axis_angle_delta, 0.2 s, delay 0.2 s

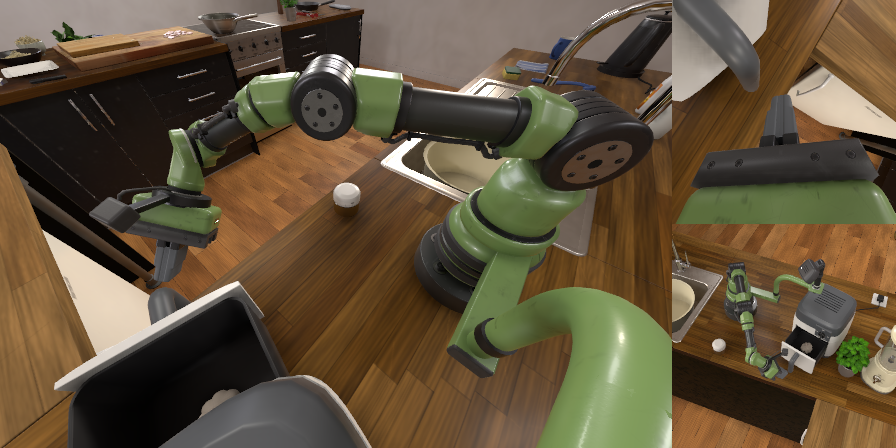R 342 359 104, -20 68 -71, 73 58 35, 0. Camera 50 322 402, 41 -49 -77, -76 -65 0

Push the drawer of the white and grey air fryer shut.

position: -2.9 0.9 -0.3; gripper: 0.0
